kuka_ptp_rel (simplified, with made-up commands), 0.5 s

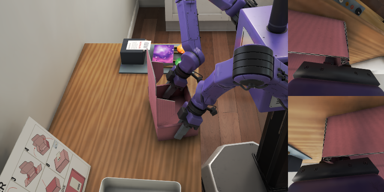R joints 132 16 42 132 -98 -62 134, 430 -87 24, 53 -5 -85, -2 100 -7, 21. L joints 140 19 32 138 -101 -56 136, 418 147 26, 51 9 -86, -7 100 6, 15. Torso joints 657. Base. Camera 554 938 980, -2 -73 -68, -99 9 -7

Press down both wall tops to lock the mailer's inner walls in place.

R: PTP_REL {A1 -0.26, A2 0.19, A3 -0.23, A4 -0.08, A5 -0.83, A6 0.35, A7 0.05}
R: GRIP(24.0)
L: GRIP(10.4)
